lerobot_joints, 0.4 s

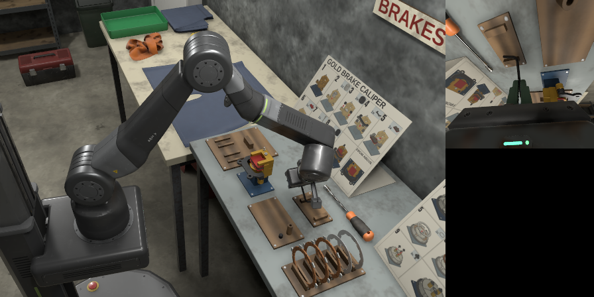R joints 9 49 71 37 61 -116, 642 -25 91, 15 51 -85, -99 7 -14, 4. Torso joints 490. Base. Camera 196 -799 970, 19 73 -66, 97 -23 2
{"j1.pos": 8.8, "j2.pos": 49.3, "j3.pos": 70.7, "j4.pos": 36.8, "j5.pos": 60.7, "j6.pos": -115.8, "grip.pos": 4, "t1.pos": 490.0, "forward.pos": 0.0, "left.pos": 0.0, "turn_left.pos": 0.0}

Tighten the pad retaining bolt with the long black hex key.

{"j1.pos": 4.5, "j2.pos": 46.9, "j3.pos": 84.7, "j4.pos": 35.5, "j5.pos": 23.2, "j6.pos": -135.0, "grip.pos": 0, "t1.pos": 490.0, "forward.pos": 0.0, "left.pos": 0.0, "turn_left.pos": 0.0}
